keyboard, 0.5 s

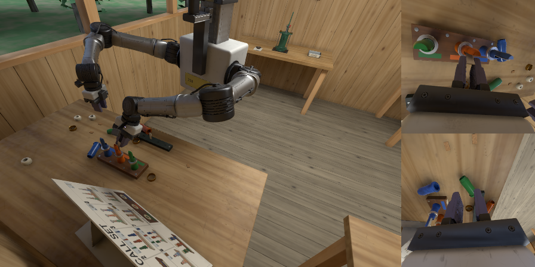R -446 542 755, -1 100 0, 27 0 96, 24. L -290 570 556, -41 88 -26, -86 -27 43, 11. Base. Camera 692, 4 67 74, 100 -6 0

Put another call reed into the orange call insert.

L> a10 f8 s1 k7 l14 x2
